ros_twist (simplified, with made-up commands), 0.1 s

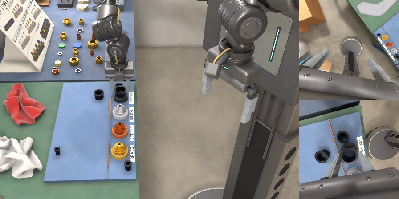R 260 -466 66, -5 -7 -100, -83 55 0, 49. L 363 136 465, 0 0 -100, 0 -100 0, 110. Camera 895 547 1020, -47 -60 -65, -80 60 2

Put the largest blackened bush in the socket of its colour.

right_twist: {linear: {x: 0.004, y: 0.006, z: -0.012}, angular: {x: 0.00, y: 0.00, z: 0.00}}
right_gripper: {position: 0.038}
left_twist: {linear: {x: 0.000, y: 0.000, z: 0.000}, angular: {x: 0.00, y: 0.00, z: 0.00}}
left_gripper: {position: 0.110}
